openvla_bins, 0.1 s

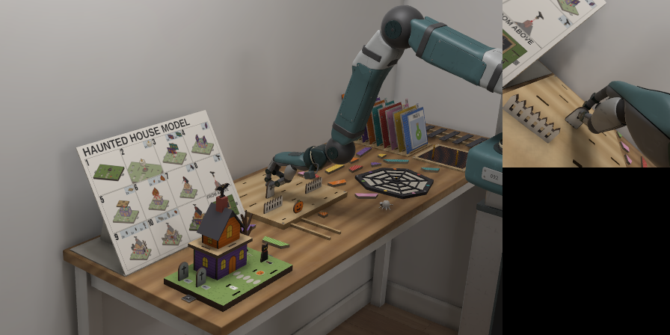R 67 50 2074, -33 77 55, -70 -59 40, 0, tips 21 55 118, 22 67 127, 5 37 70. Base. Camera 1620, 3 -94 -35

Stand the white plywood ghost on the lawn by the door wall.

128 124 126 128 128 128 0 128 128 128 128 128 128 128 128 128 128 128 128
